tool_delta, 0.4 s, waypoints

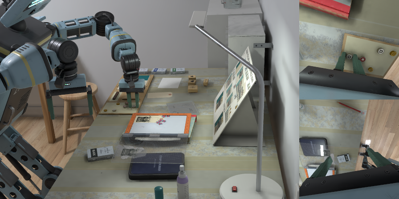R -290 555 1218, -2 100 -2, -98 -2 -18, 110. L -130 785 1768, -1 100 1, -98 -1 17, 23. Base. Camera 808, -3 40 92, 100 7 0

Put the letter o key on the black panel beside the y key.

R500500500500500500501 L498500495500500500477 B500500500
